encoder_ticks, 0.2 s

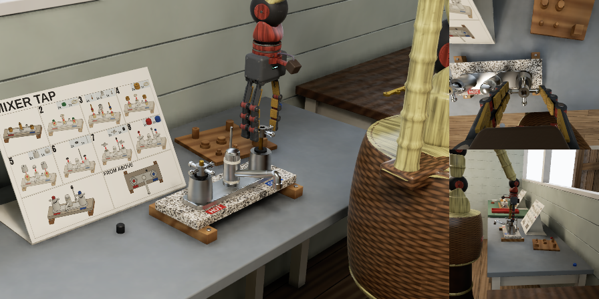R joints -26 0 40 112 0 28 16, 399 179 169, -1 -1 -100, 18 -98 1, 71. Torso joints 294. Base. Camera -808 1242 810, 72 -57 -40, -60 -80 4
1753,2052,2500,3320,2045,2372,2231,71,294,0,0,2048

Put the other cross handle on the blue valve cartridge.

1753,2057,2505,3318,2044,2363,2231,62,294,0,0,2048
